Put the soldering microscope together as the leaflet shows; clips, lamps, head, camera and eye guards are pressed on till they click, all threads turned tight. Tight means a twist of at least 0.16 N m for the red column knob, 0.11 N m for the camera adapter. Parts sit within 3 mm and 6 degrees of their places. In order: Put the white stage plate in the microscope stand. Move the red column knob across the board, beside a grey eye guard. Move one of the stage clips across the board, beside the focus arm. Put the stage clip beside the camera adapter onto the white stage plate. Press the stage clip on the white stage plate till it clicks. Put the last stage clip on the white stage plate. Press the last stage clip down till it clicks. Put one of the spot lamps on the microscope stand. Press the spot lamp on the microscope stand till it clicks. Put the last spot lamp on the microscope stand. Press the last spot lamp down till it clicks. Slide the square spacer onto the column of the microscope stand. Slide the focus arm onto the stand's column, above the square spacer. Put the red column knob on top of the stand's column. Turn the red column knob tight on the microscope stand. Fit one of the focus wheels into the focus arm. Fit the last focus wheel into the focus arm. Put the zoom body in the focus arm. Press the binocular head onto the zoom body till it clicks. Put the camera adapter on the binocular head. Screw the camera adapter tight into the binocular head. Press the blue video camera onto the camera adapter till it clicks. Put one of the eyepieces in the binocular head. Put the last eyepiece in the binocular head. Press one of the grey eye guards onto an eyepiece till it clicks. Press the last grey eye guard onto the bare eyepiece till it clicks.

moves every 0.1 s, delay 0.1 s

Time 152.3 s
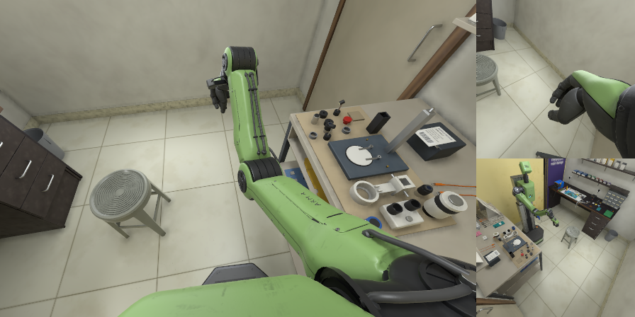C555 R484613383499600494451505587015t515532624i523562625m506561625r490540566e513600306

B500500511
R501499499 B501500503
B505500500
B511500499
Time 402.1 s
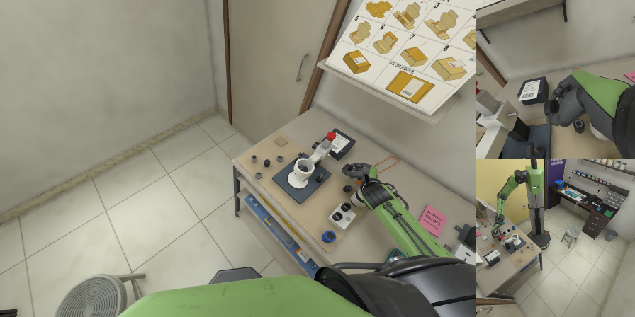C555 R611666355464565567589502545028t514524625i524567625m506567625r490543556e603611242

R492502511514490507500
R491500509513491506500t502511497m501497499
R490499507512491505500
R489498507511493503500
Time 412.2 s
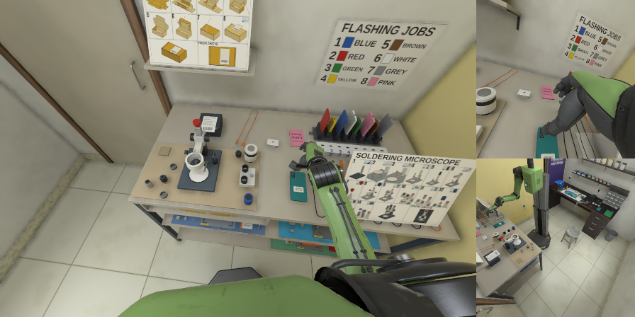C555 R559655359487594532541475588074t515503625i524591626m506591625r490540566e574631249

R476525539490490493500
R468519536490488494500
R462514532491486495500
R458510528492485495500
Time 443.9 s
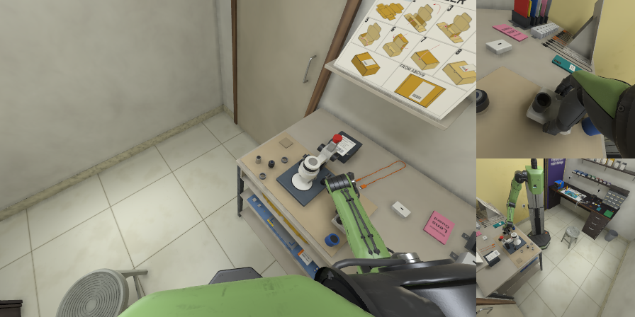C555 R608693311511599509563500422064t516507625i521586625m504586625r488586622e580627255

R500500500t502542491i499474496
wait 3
R500497501500499500500
R500493502500496500500
R499487504500493500500
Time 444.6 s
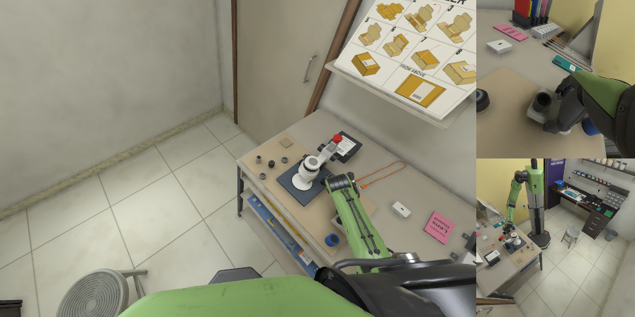C555 R608693311511599509563500423064t516507625i520586625m504586625r487586622e581627255

R498482506501491500500
R496475511502489500500
R494470518504487501500
R491466524505485501500
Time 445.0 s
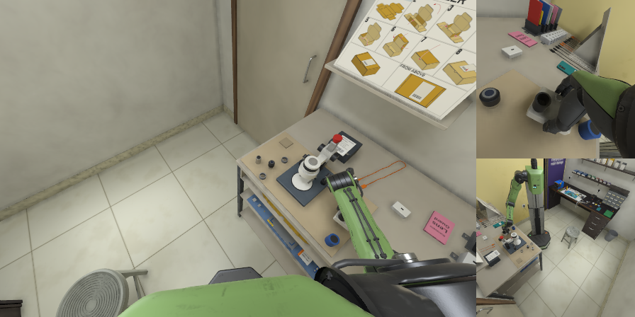C555 R607685314509599512573502432064t516507625i520586625m504586625r487586622e583626253

R489463527505484501500
R488461528506483501500
R487461526506483500500t500542491r501494499
R486461522506483499500
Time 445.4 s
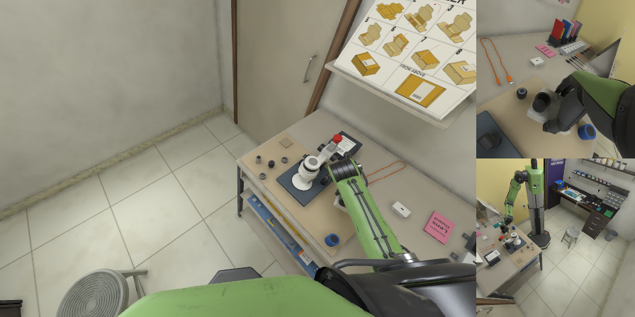C555 R602668327503597522589508454064t516507625i520586625m504586625r487586622e587623254

R486460519506483499500
R485460517505484498500
R484460515505484497500
R484460512505483497500
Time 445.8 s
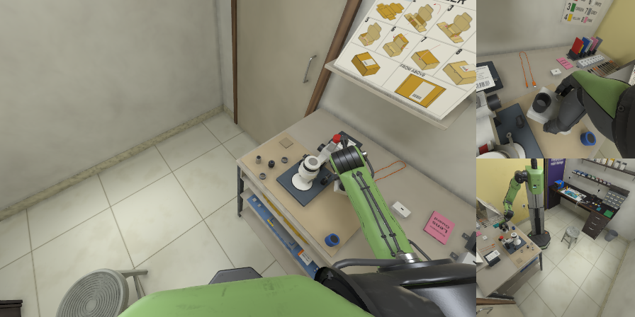C555 R597653334499596529596509475064t515507625i520585625m504586625r488586621e589621256

R484461509505484496500
R485465506505486496500
R486470504504487496500
R488476503503490497500
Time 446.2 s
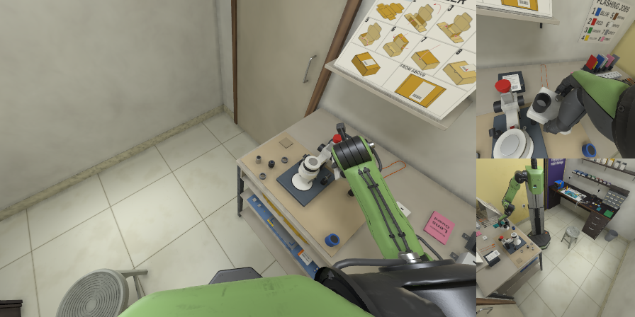C555 R590635339497593537600503502064t515507625i520585625m504586625r488586621e593618258

R491481502502493498500
R495489501501496499500
hold
hold
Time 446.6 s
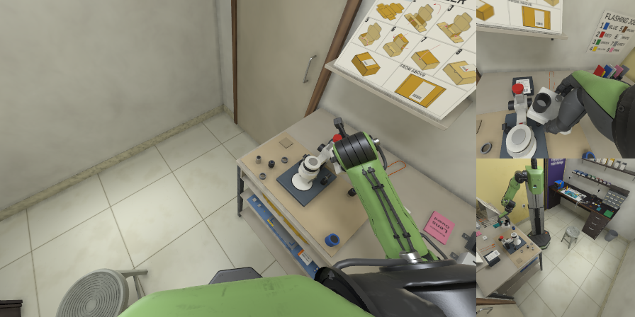C555 R587629340496592538599500511064t515507625i520585625m504586625r488586621e593618259

R499500499
R499504499e500505499
R499512499e501512499
R499519500e500518498
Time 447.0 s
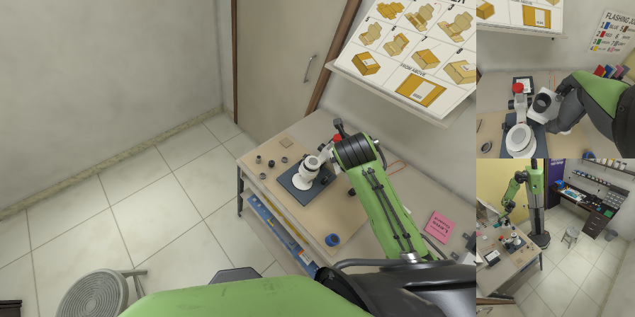C555 R587629340496592538599500511064t515507625i520585625m504586625r488586621e593617259

R499522500e500520498
R499520500e500520499
R499518500e501520500
R499515500e501519502
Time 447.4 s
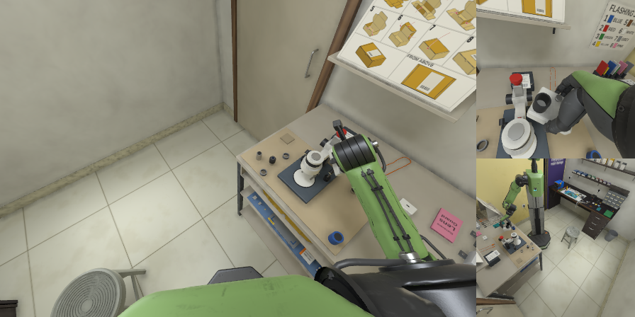C555 R587630340495592538599500511064t515507625i520585625m504586625r488586621e593618258

R499510499t503542491m501487498r500494500e501516504
Re501508502
R499498500
hold
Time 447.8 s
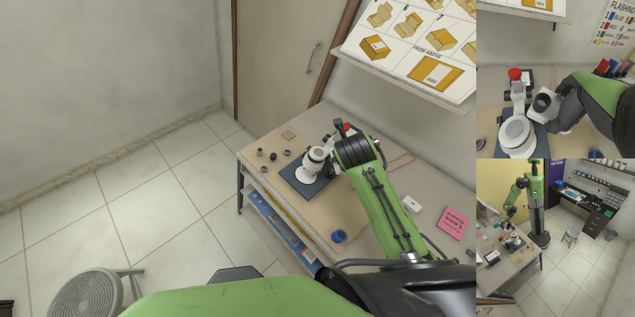C555 R587629340496592538599500511064t515507625i520585625m504586625r487586622e593618259

hold
hold
R497499502499497499500
R494499505498494499500
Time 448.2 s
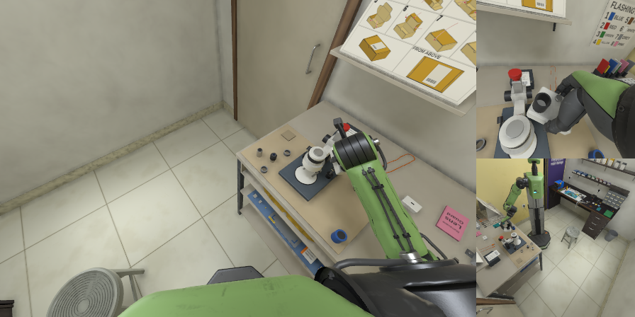C555 R586629340495593538599500513064t515507625i520585625m504586625r487586622e593618259

R492498509496492499500
R490498511495489498500
R487497513494487498500
R485496515494485498500
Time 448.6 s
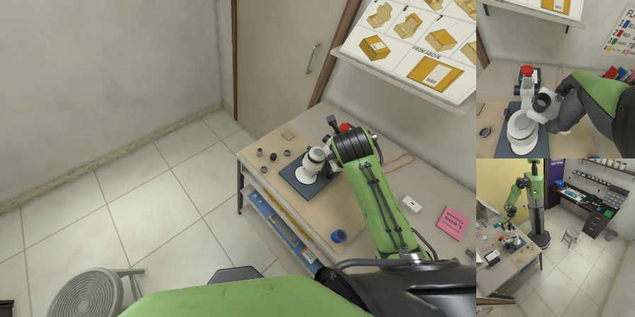C555 R582629344492595530596499528064t515507625i520585625m504586625r487586622e588620264

R485495516494484497500
R485494515494484497500
R485494514495484497500
R486496513496485497500
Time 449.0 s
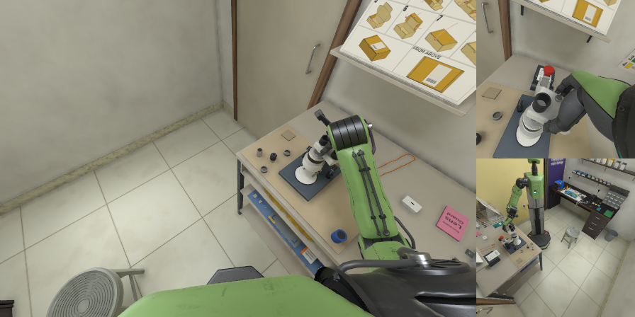C555 R576627351491598519586498550064t515507625i520585625m504586625r487586622e581622271

R489501510497488498500
R492505507497491498500
R494508505498493499500
R496508503500495499500
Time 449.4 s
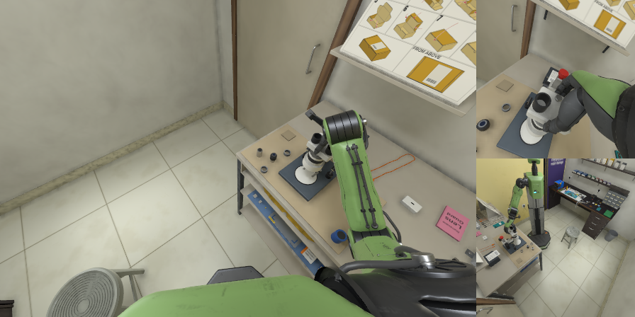C555 R573629354492599513578499562064t515507625i520585625m504586625r487586622e578622273

R498505501
R499501500500499500500
hold
hold
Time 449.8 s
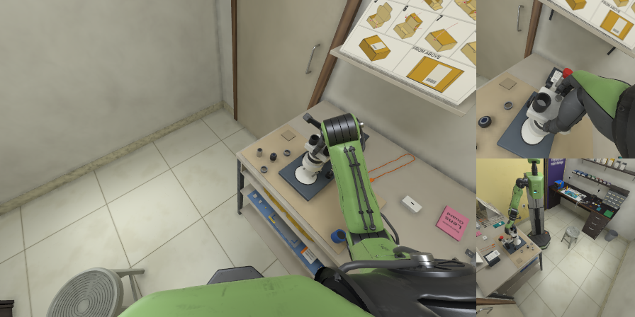C555 R572631355492599513576498565064t515507625i520585625m504586625r487586622e577623272

hold
R499499499
R498499499
hold
R499499499499500500500
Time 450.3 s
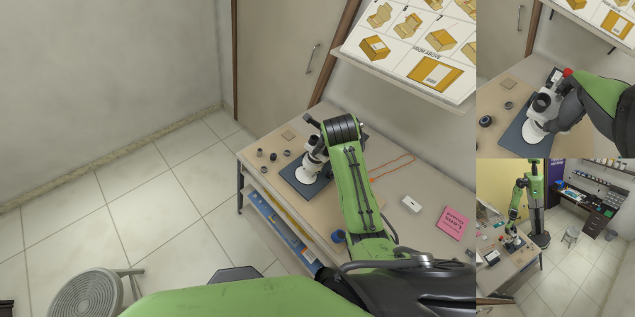C555 R572631354491599513576498565064t515507625i520585625m504586625r487586622e577624272

R499500500
R499501500t501542491
R499502500
R500502499
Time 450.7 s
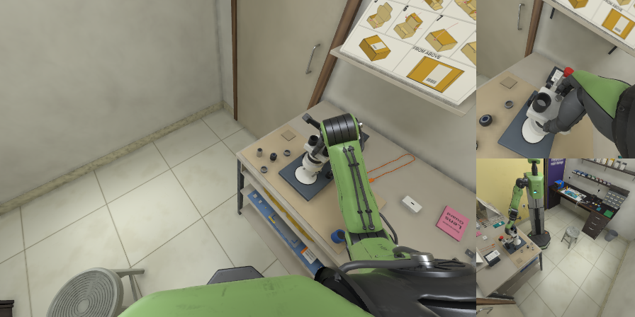C555 R572632354491599512576499565064t515507625i520585625m504586625r487586622e577624272

R500502499
R499502499
R499501500
hold
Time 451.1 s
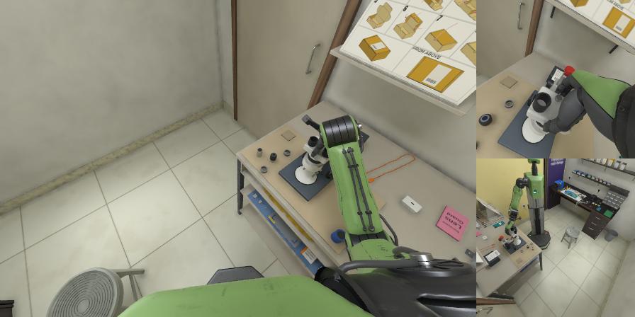C555 R572633355491599512576499565064t515507625i520585625m504586625r487586622e577624272

R500501500500500500500
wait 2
R500503499
R500505499
R500507500
R500510500
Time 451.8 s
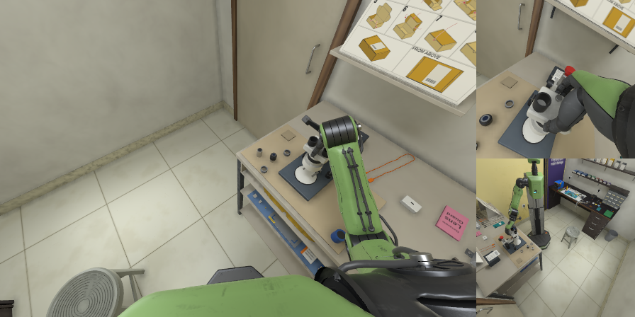C555 R572633355491599512576499565064t515507625i520585625m504586625r487586622e577624272

R500512500499501501500
R501514500499501501500t503542490
R501516500
R501517499
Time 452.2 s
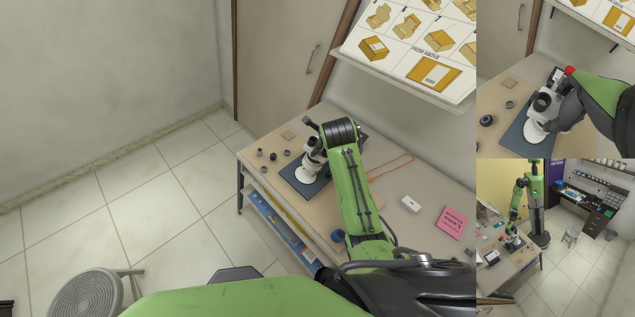C554 R572634356490599514576498565064t515507624i520586625m504586625r487586621e577624272

R501519500
R500500503499500500500
R500499503
hold
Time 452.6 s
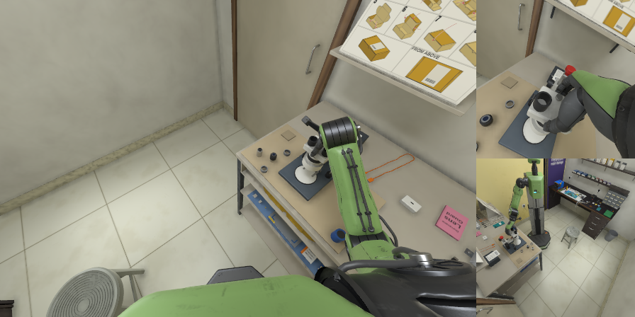C555 R571634355491599513576499565064t515507624i520585625m504585625r487586622e576624271

Rt503542491i501476497m500489498
hold
hold
R499499501
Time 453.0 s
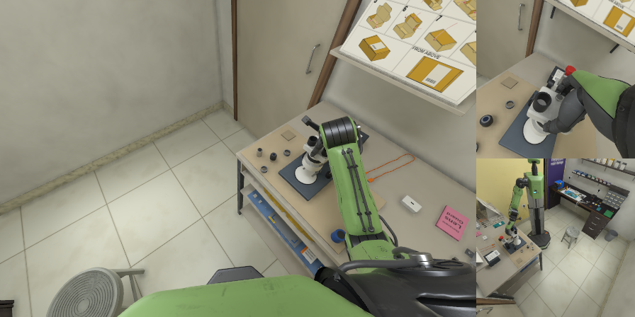C555 R572634355490599513576499565064t515507624i521585625m504586625r487586622e577624271

hold
hold
hold
R499499500
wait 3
Rt503541492i500477497r500495500
R499500501t501520499i500489500m500495500r500498500
Rt500499500i500501500m500501500r500501500
Rt500498500i500502500m500502500r500502500
Rt500498500i500503500m500503500r500503500
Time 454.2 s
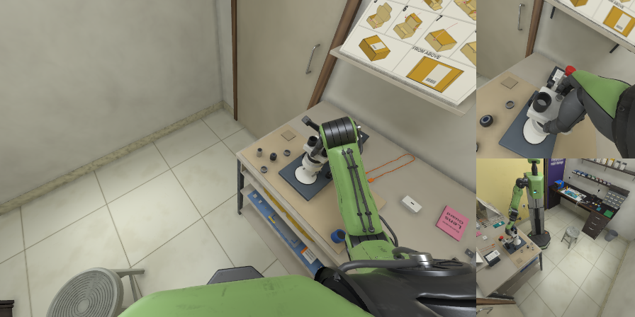C555 R572634355490599513576499565067t515505624i520587625m504587625r487587622e577624271

Rt501497500i500503500m500503500r500504500
Rt501492499i500508500m500508500r500508500
Rt500491500i500509500m500509500r500509500
Rt500494500i500506500m500505500r500505500
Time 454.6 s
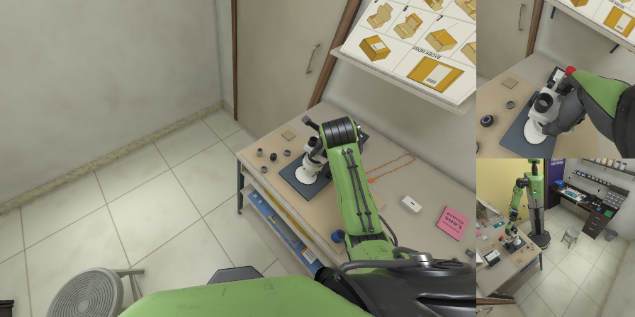C555 R572634355490599513576499565079t515499624i520593625m504593625r487593622e577624271

Rt500499500m500502500
Rt500502500
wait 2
R500494500500501500500
R501488501
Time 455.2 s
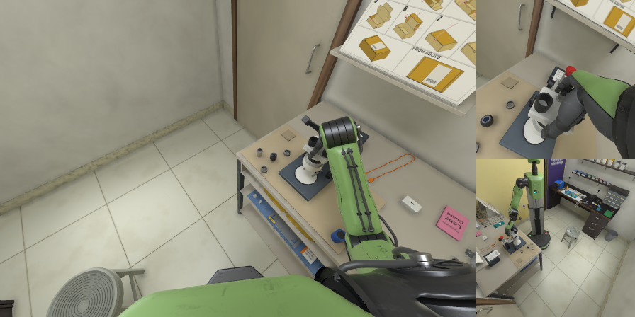C555 R571633355490599513576499565085t515497624i521597625m504597625r487597622e577624272

R500481501501501500500
R499476501501501500500
R498475501500500499500
R497480501500499499500
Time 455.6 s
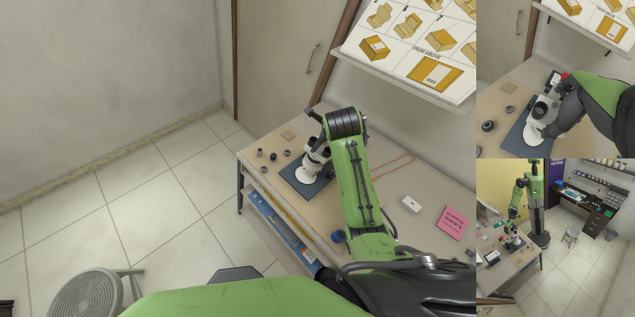C555 R571623356491599514577497564085t515497624i521597625m504597625r487597622e577621277

R498489501
hold
hold
hold
Rm500499500
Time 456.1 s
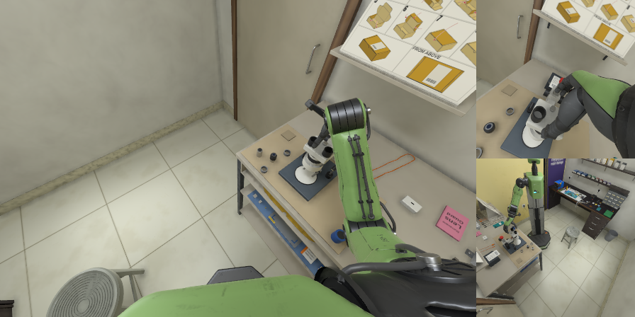C555 R571621356492599514577497564085t515497624i521597625m504597625r487597622e576621279

Rt500498500i499502500m500486498r500493500
Rt500495500i497506500m501460482r501466491
Rt500492500i495508499m502453463r502447469
Rt500493499i496506498m502464453r503454451
Rr502477455
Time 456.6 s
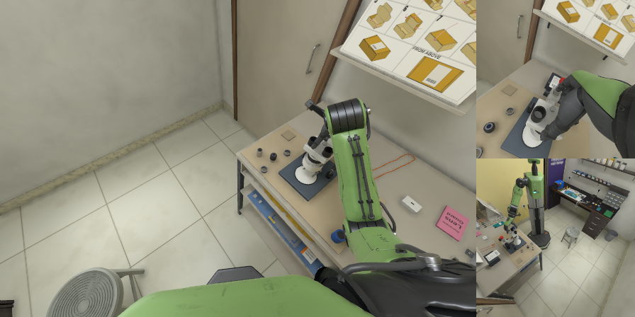C555 R571621356492599514577497564072t515491624i517604625m505552599r488552604e576621279

hold
hold
Rm500500499r500500497
hold
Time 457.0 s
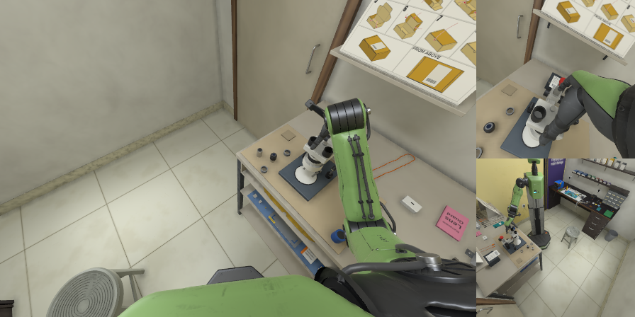C555 R571621356492599514577497564072t515488623i516606623m506544575r490540567e576621279

hold
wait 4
R496499500499497499500t500503501i499492502
R493497500499494498500t500511501i499481502
R490495500499492497500t500511501
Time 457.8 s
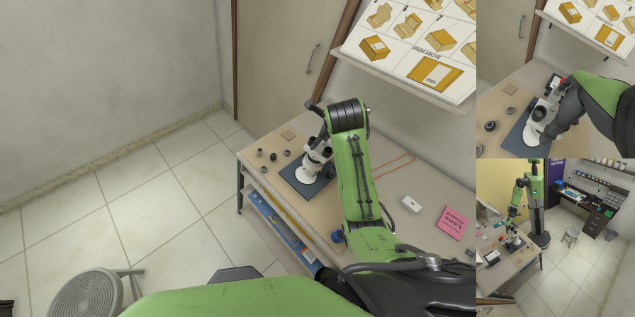C555 R570620356492599513574497567069t515489623i515602624m506544575r490540567e576621279

R488495501498489497500t500512500i500487500
R485494501498487496500t500511500i500489500
R483493501498485495500t500513500i500488500
R483493502498484495500t500514500i500494500
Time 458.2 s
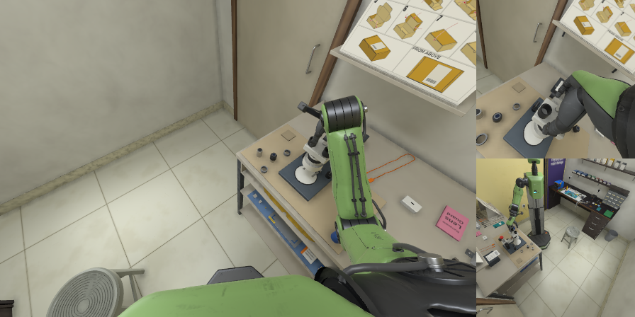C555 R564618356496599509559495580040t515507624i515580626m506544575r490540567e571622282

R482496505498484495500t500512500i500495500
R481504513498484496500t500502500i500495500m500500499r500500499
R480515522497485497500t501512499i502482497m500500497r500500497
R480525528497486499500t500503500i500499500m501500500r500500499
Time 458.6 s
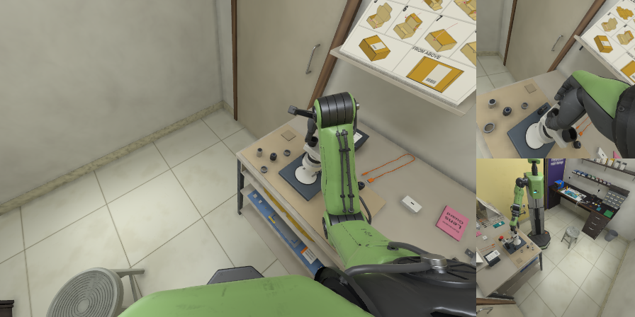C555 R556620361501600505538495592026t515517624i515571625m506544573r490540565e563623285

R480531530498488500500t500505500i500497500m500500501
R479535528498489500500t500498500i499508501r500500502
R478536525499489500500t500498500r500500501
R476537523499489500500
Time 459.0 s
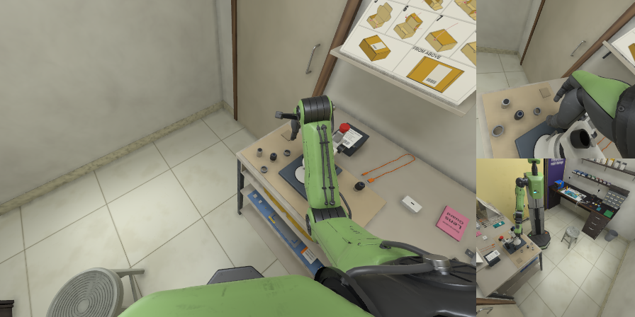C555 R548632372501600501523498597022t515521624i515572625m506544574r490540566e556624286

R474537520499489500500
R472537517500489501500
R471537515500490501500
R471537512500490500500
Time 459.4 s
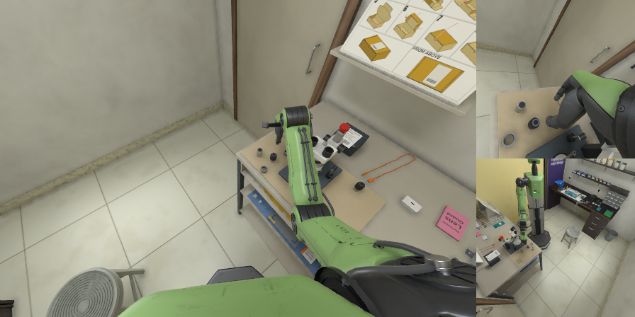C555 R535650381500600500504500600025t515519624i515574625m506544574r490540566e545624288

R472536509501490500500
R477533505501493500500
R483529503501495501500
R488524501500497500500
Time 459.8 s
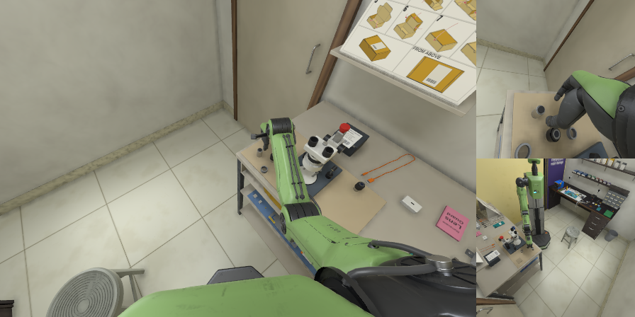C555 R526664384500600500493500600025t515519624i515574625m506544574r490540566e539624288

R493518500500498500500
R497509500
hold
hold
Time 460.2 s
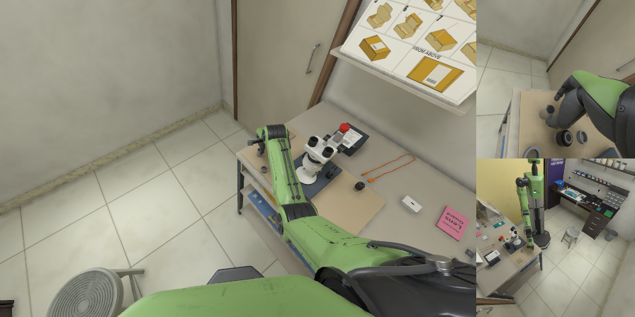C555 R524669384500600500491500600025t515519624i515574625m506544574r490540566e537624287

hold
R500507501
R501514502
R501514502
R501511501
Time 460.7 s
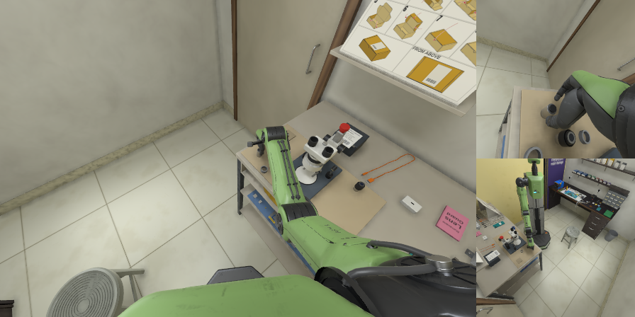C555 R524672384500600500491500600025t515519624i515574625m506544574r490540566e538624288

R500509500
R500506500
R500503500
hold
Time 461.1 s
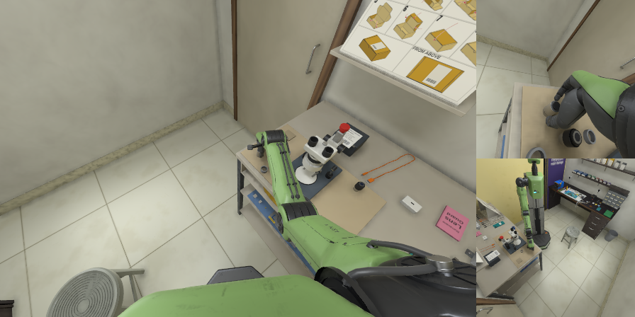C555 R524676384500600500491500600025t515519624i515574625m506544574r490540566e538624288

hold
Rt500505500i500496500
hold
Rt500505500i500496500
Rt500504500i500496500
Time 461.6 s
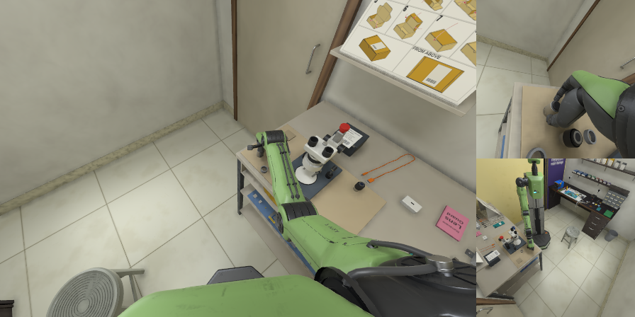C555 R524676384500600500491500600019t515523624i515571625m506544574r490540566e538624288

Rt500504500i500496500
Ri500496500
Rt500504500i500495500
Rt500504500i500495500
